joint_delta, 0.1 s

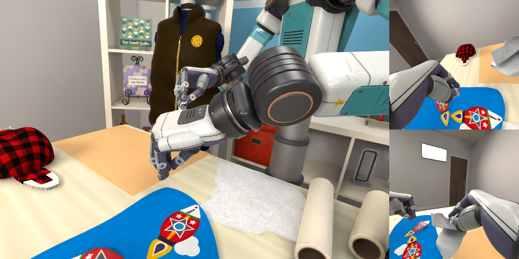R joints 26 16 -68 116 -22 -53 92, 418 174 1002, 31 69 -66, 90 1 43, 0, tips 14 46 122, 21 52 120, 3 50 124, -13 48 120, -28 50 106. L joints -10 61 1 99 91 -39 -16, 460 376 936, 12 -37 -92, -96 20 -20, 0, tips 15 -43 123, 21 -55 121, 4 -52 123, -12 -51 120, -28 -53 107. Torso joints 501. Camera 481 741 1122, -15 -93 -32, -99 14 6

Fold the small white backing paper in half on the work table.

R488505507491491519514500t509540469i498477488m503484491r500501500l500500500 L464504509533455534541500t500496498i500502499m500501499r500500500l500500500
